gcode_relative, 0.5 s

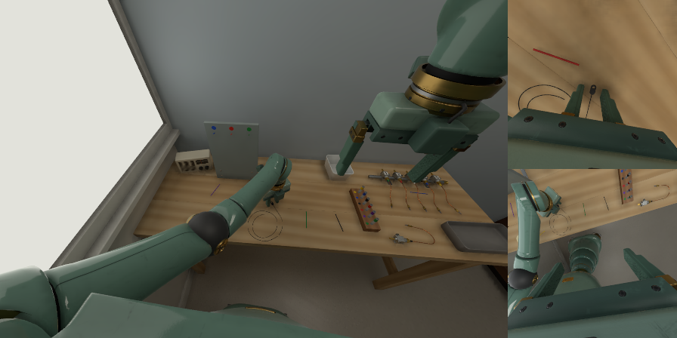R 345 -175 408, 0 0 -100, 0 -100 0, 110. L 505 -18 16, 0 0 -100, 53 -85 0, 31. Camera 129 10 621, 67 9 -74, 13 -99 0

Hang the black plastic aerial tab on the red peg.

T2 G91 G1 X0.1 Y0.3 Z-5.3
